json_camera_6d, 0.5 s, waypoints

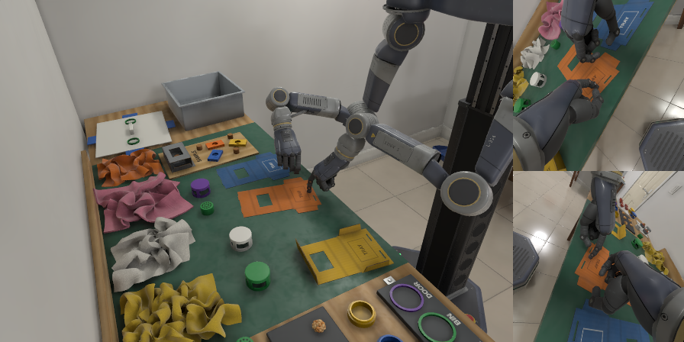R 119 0 1179, 8 86 50, 19 48 -86, 13, tips 18 27 106, 17 67 108, 6 44 74, -10 40 66, -21 39 60. L 227 58 1110, 26 80 53, 96 -18 -20, 0, tips 33 -78 95, 29 -112 120, 5 -40 64, -10 -37 59, -22 -38 54. Base. Camera 1523, -6 -83 -56
{"right": {"position": [0.119, 0.000, 1.179], "rotation": [0.980, -0.159, 0.123, 0.185, 0.476, -0.860], "gripper": 0.013, "thumb": [0.018, 0.027, 0.106], "index": [0.017, 0.067, 0.108], "middle": [0.006, 0.044, 0.074], "ring": [-0.010, 0.040, 0.066], "little": [-0.021, 0.039, 0.060]}, "left": {"position": [0.227, 0.058, 1.110], "rotation": [0.067, -0.567, 0.821, 0.963, -0.178, -0.202], "gripper": 0.000, "thumb": [0.033, -0.078, 0.095], "index": [0.029, -0.112, 0.120], "middle": [0.005, -0.040, 0.064], "ring": [-0.010, -0.037, 0.059], "little": [-0.022, -0.038, 0.054]}, "base": [0.000, 0.000, 0.000]}

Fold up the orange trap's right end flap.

{"right": {"position": [0.133, 0.001, 1.177], "rotation": [0.979, -0.161, 0.122, 0.185, 0.476, -0.860], "gripper": 0.013, "thumb": [0.018, 0.028, 0.106], "index": [0.017, 0.067, 0.108], "middle": [0.006, 0.044, 0.075], "ring": [-0.010, 0.040, 0.066], "little": [-0.021, 0.039, 0.060]}, "left": {"position": [0.250, 0.064, 1.110], "rotation": [0.063, -0.563, 0.824, 0.955, -0.205, -0.214], "gripper": 0.000, "thumb": [0.033, -0.078, 0.094], "index": [0.029, -0.108, 0.122], "middle": [0.005, -0.041, 0.064], "ring": [-0.010, -0.038, 0.059], "little": [-0.022, -0.038, 0.054]}, "base": [0.000, 0.000, 0.000]}
